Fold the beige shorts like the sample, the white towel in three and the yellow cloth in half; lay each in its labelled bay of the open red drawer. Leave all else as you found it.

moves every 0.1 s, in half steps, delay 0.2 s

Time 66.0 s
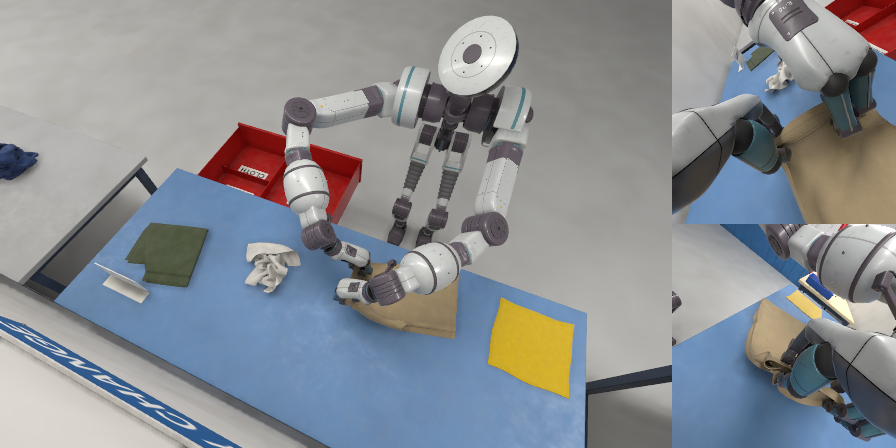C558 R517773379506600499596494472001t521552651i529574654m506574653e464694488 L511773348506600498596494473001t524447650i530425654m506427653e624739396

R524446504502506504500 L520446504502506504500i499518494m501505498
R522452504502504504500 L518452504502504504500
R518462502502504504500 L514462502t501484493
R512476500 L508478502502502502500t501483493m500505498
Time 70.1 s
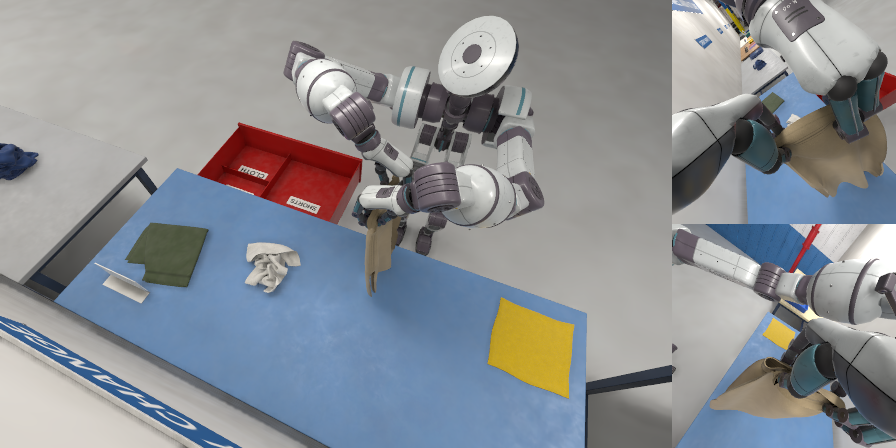C558 R536680396499600499590500457001t520552651i529573654m505574653e472652505 L524680368500600500590500457000t524447650i530425655m505428652e628689394

hold
hold
hold
hold
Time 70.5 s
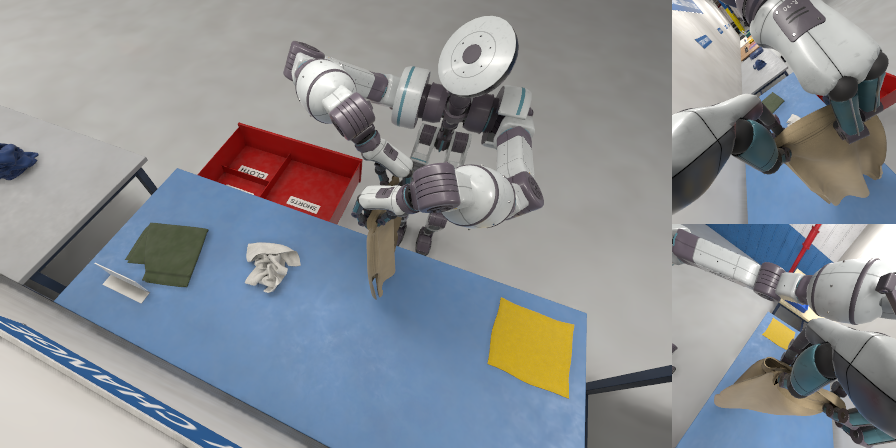C558 R536680396499600499590500457001t520552651i529573654m505574653e472652505 L524680368500600500590500457000t524447650i530425655m505428652e628689394

hold
hold
hold
hold
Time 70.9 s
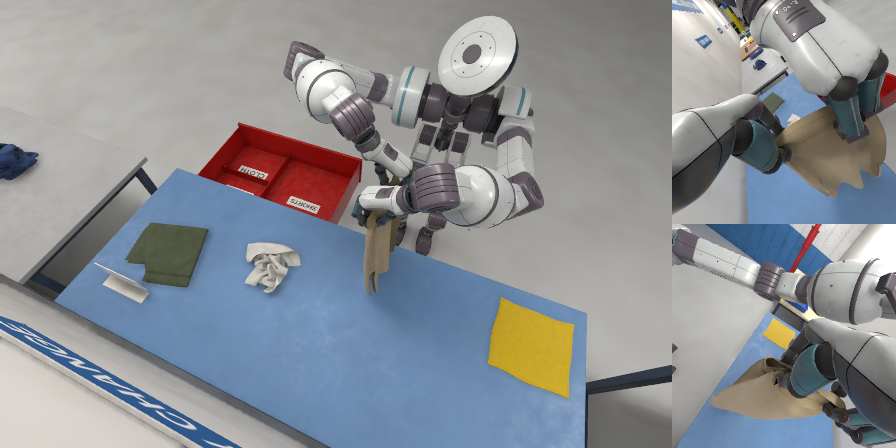C558 R536680396499600499590500457001t520552651i529573654m505574653e472652505 L524680368500600500590500457000t524447650i530425655m505428652e628689394

hold
hold
hold
hold
